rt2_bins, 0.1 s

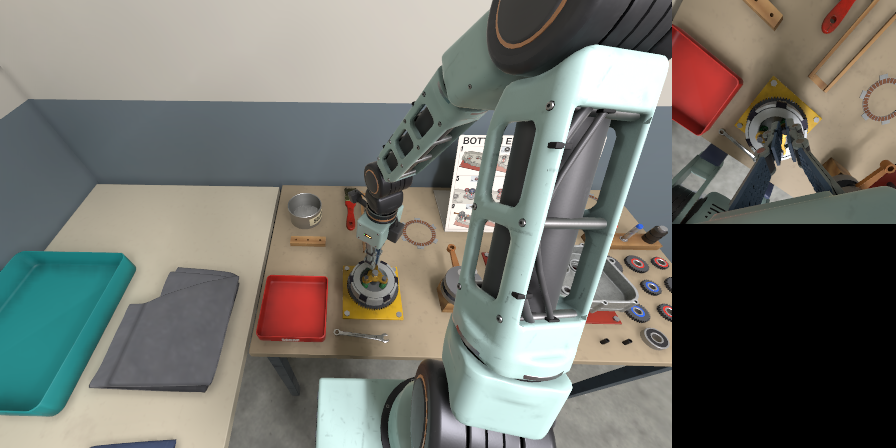R 400 51 121, 1 0 -100, 82 -57 0, 9. Base. Camera -4 136 754, 63 1 -77, 2 -100 0

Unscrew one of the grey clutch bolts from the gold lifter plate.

0 127 128 128 128 128 129 241 128 128 128
